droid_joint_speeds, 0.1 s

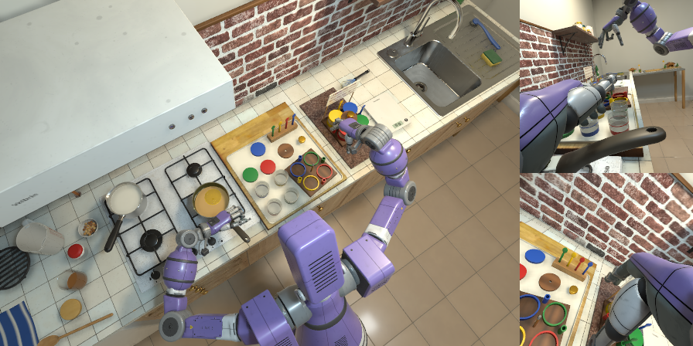R joints 101 68 -26 102 71 -105 24, 479 -398 329, 7 -1 -100, 99 -8 7, 96, tips 15 -12 123, 24 101 126, 6 107 125, -10 40 66. L joints 80 62 -55 107 135 -58 -36, 422 104 148, -29 -55 -78, -39 81 -43, 0, tips 64 -96 80, 23 -80 105, 4 -84 111, -13 -79 106. Torso joints 439. Base. Camera 114 193 1411, 34 -20 -92, -51 -86 1

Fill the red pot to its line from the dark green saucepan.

[0.00, 0.00, 0.00, 0.00, 0.00, 0.00, 0.00, 0.00, 0.000, 0.000, 0.000, 0.000, 0.000, 0.000, 0.000, 0.000, 0.000, 0.000, 0.000, 0.000, -0.23, -0.06, -0.01, -0.12, -0.04, 0.03, -0.26, 1.00, 0.000, 0.000, 0.000, 0.000, 0.000, 0.000, 0.000, 0.000, 0.000, 0.000, 0.000, 0.000, 0.000, 0.000, 0.000, 0.00]
